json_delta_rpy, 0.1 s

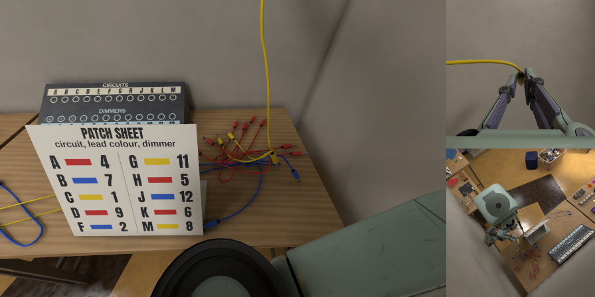R 595 -82 1536, 85 50 15, -17 -1 99, 15. Base. Head -2 47. Camera 236 -3 1314, 68 -2 -73, -4 -100 0

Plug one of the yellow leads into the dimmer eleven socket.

{"arm": {"position": {"x": 6.3, "y": 16.0, "z": -2.6}, "rotation": {"roll": 1.5, "pitch": 1.4, "yaw": 1.7}, "grip": 0.00}}
